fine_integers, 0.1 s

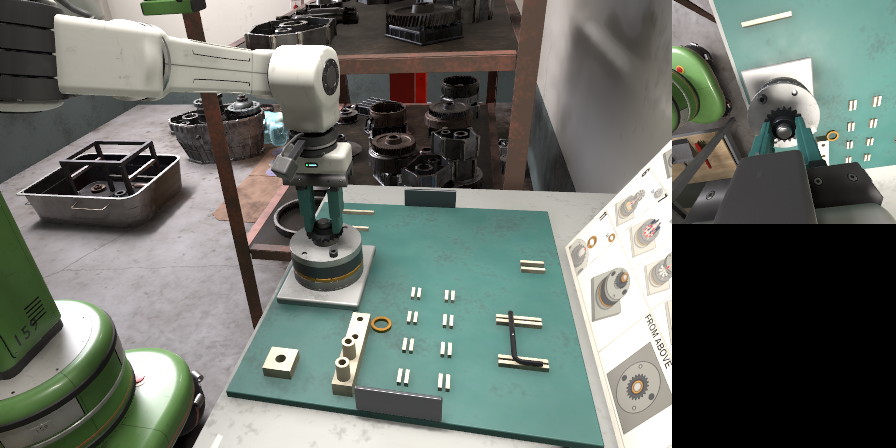R 707 -24 118, 0 0 -100, 100 -2 0, 32. Base. Camera 893 -651 507, -22 83 -52, 97 21 -8
70653,-2422,11823,-22458,-21963,-38,3239,0,0,0

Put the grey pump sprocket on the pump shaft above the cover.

70573,-2404,11689,-22452,-21970,-41,4739,9,1,1
